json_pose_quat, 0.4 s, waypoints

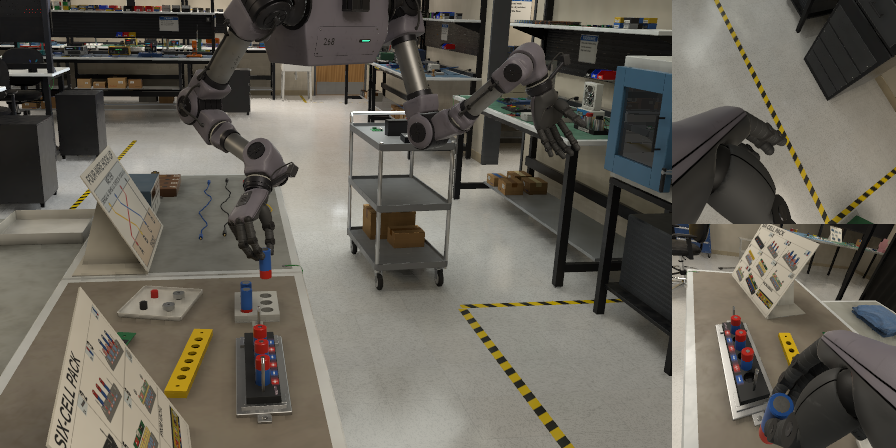R 217 -371 173, 36 9 -93, 22 -97 -1, 19, tips 15 30 124, 22 65 125, 5 64 126, -12 42 57, -28 39 52. L 526 349 388, 81 -4 -58, 45 -61 66, 96, tips 15 12 123, 26 -105 124, 5 -106 125, -16 -106 122, -40 -102 103. Base. Camera 1371 -1272 672, -69 67 -29, 69 72 2
{"right": {"position": [0.217, -0.371, 0.173], "rotation": [0.026, -0.976, -0.109, -0.187], "gripper": 0.019, "thumb": [0.015, 0.030, 0.124], "index": [0.022, 0.065, 0.125], "middle": [0.005, 0.064, 0.126], "ring": [-0.012, 0.042, 0.057], "little": [-0.028, 0.039, 0.052]}, "left": {"position": [0.526, 0.349, 0.388], "rotation": [0.218, 0.802, 0.386, 0.400], "gripper": 0.096, "thumb": [0.015, 0.012, 0.123], "index": [0.026, -0.105, 0.124], "middle": [0.005, -0.106, 0.125], "ring": [-0.016, -0.106, 0.122], "little": [-0.040, -0.102, 0.103]}, "base": [0.000, 0.000, 0.000]}

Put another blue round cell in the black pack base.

{"right": {"position": [0.295, -0.442, 0.173], "rotation": [-0.024, -0.977, 0.105, -0.186], "gripper": 0.005, "thumb": [0.016, 0.041, 0.121], "index": [0.022, 0.060, 0.124], "middle": [0.005, 0.058, 0.124], "ring": [-0.012, 0.042, 0.056], "little": [-0.027, 0.040, 0.051]}}
